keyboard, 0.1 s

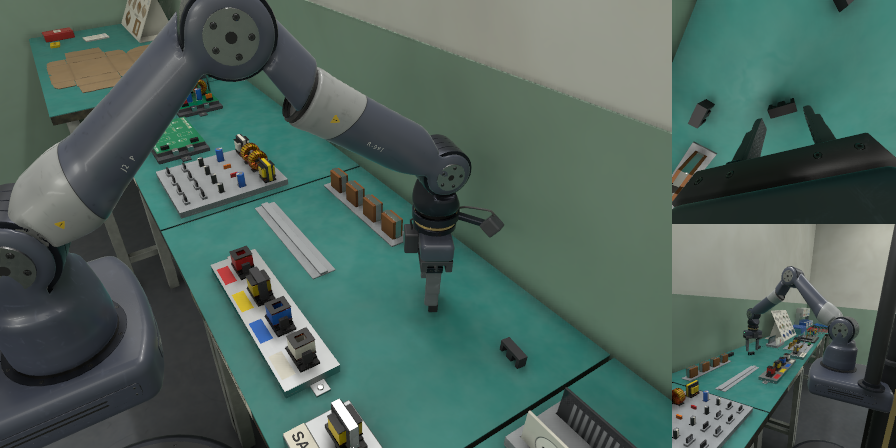R 128 573 628, -1 100 0, -5 0 -100, 56. Base. Camera 618, -3 58 82, 100 5 0

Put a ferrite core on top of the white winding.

> d1
